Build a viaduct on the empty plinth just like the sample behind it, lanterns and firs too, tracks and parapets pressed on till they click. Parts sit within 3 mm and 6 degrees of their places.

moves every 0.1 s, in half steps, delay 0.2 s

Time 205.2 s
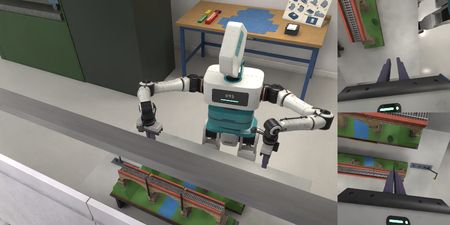C541 R456795521499600499412500548005e450752593 L600812495500600500548500588022e669761520

R588520448
R588518448
R590518447
R591520448500500500500
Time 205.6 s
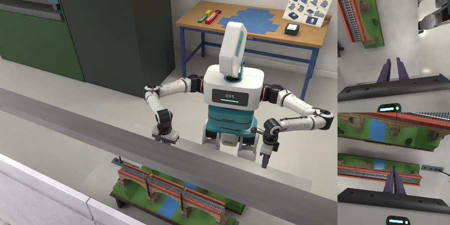C541 R479800508499600500412499548005e458751580 L600812495500600500548500588022e669762520

R590520449
R590520449499500498500
R591520454
R588518461
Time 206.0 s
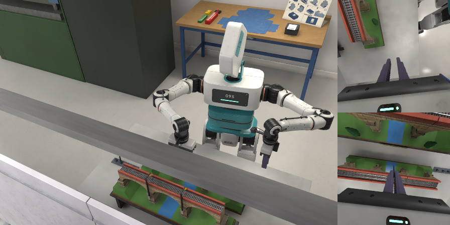C541 R496804498499600500412499548005e471752567 L600812495500600500548500588022e669762520

R579518475500500500500
R564520492
R544520505
R524518512
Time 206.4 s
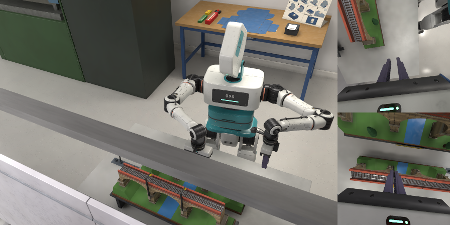C541 R515808490500600501412499548005e486753557 L600812495500600500548500588022e669762520

R510512510
hold
hold
hold
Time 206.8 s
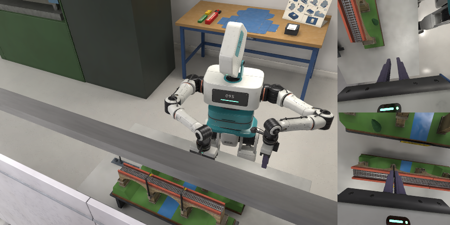C541 R522812491500600500412500548005e486755556 L600812495500600500548500588022e669762520

R500504500
R499508498
R499512498
R500516500
R500526503496500501500
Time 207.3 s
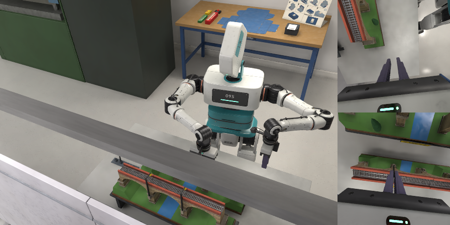C541 R522813491500600500412500548005e486755556 L600812495500600500548500588022e669762520

R501532504494500502500
R500522503
R500508500
hold
